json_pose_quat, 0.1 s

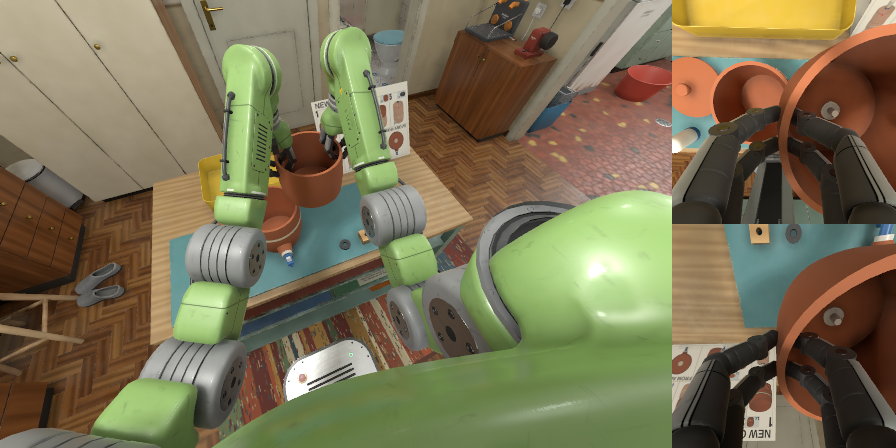R 591 -232 314, 14 0 -99, 0 100 0, 0, tips 19 -10 145, 18 5 146, -18 5 146, -18 -10 146. L 592 -61 315, 16 -1 -99, 0 -100 1, 0, tips 18 7 146, 18 -9 146, -18 -9 146, -18 7 146. Base. Camera 101 -29 762, 50 -20 -84, -38 -93 0
{"right": {"position": [0.591, -0.232, 0.314], "rotation": [0.071, -0.002, 0.997, -0.001], "gripper": 0.000, "thumb": [0.019, -0.010, 0.145], "index": [0.018, 0.005, 0.146], "middle": [-0.018, 0.005, 0.146], "ring": [-0.018, -0.010, 0.146]}, "left": {"position": [0.592, -0.061, 0.315], "rotation": [0.004, 0.997, 0.000, 0.079], "gripper": 0.000, "thumb": [0.018, 0.007, 0.146], "index": [0.018, -0.009, 0.146], "middle": [-0.018, -0.009, 0.146], "ring": [-0.018, 0.007, 0.146]}, "base": [0.000, 0.000, 0.000]}

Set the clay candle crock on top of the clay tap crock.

{"right": {"position": [0.589, -0.171, 0.316], "rotation": [0.072, -0.002, 0.997, 0.001], "thumb": [0.019, 0.012, 0.133], "index": [0.018, -0.025, 0.126], "middle": [-0.018, -0.026, 0.125], "ring": [-0.018, 0.023, 0.126]}, "left": {"position": [0.589, 0.000, 0.317], "rotation": [0.002, 0.997, -0.001, 0.076], "thumb": [0.018, -0.016, 0.132], "index": [0.018, 0.025, 0.125], "middle": [-0.018, 0.024, 0.125], "ring": [-0.018, -0.025, 0.125]}}
